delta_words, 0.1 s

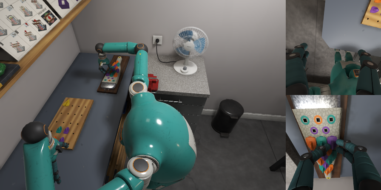R -314 907 1129, 0 99 11, -99 -1 13, 13, tips 0 -16 146, 12 15 147, -12 14 147. L -353 719 298, 0 100 0, -2 0 100, 126, tips 0 75 145, 12 -74 147, -12 -74 147. Base. Camera 1002, -1 73 69, 100 2 0

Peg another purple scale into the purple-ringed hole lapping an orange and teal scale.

R left 14 up 6 near 39 open 1t500500500i500500499m500500500 L right 0
